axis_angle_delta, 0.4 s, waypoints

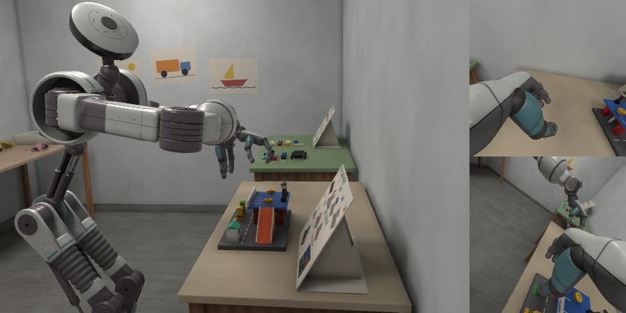R 510 151 189, 1 2 -100, -2 100 2, 60, tips 21 18 153, 30 98 154, 6 99 155. L 605 499 164, 18 -65 -74, -96 -26 0, 49, tips 21 -23 153, 30 -93 155, 6 -93 154. Base. Camera 849 -1588 601, -17 97 -20, 99 16 -4

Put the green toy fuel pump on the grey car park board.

done
